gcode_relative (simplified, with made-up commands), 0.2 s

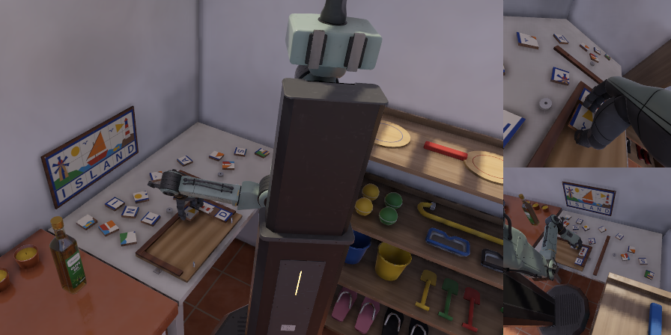R 238 369 50, 0 0 -100, 87 -49 0, 51, tips 20 20 148, 30 90 150, 8 90 150, -13 51 67. Base. Camera -949 225 1145, 81 -6 -59, -1 -100 8

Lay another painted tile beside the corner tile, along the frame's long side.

G91 G1 X0.0 Y0.0 Z0.0 A0.0 B0.0 C0.0 S36.5
